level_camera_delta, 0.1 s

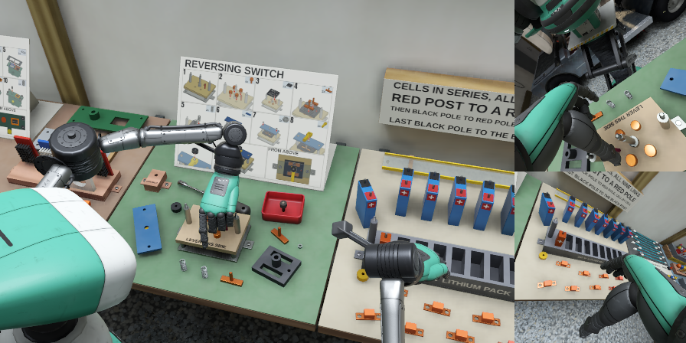R 218 858 586, 0 100 0, 68 0 73, 96, tips 15 -12 123, 21 106 124, 4 106 125, -13 107 122, -28 104 102. L -148 977 847, -6 100 0, 32 2 95, 68, tips 15 11 123, 15 -100 125, 6 -44 74, -10 -40 66, -21 -39 60. Base. Camera 1926, -4 69 72, 100 5 0

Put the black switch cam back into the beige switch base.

R500500500 L511491496498484501482t500487501i500515500m500500500r500500500l500500500 B500500500
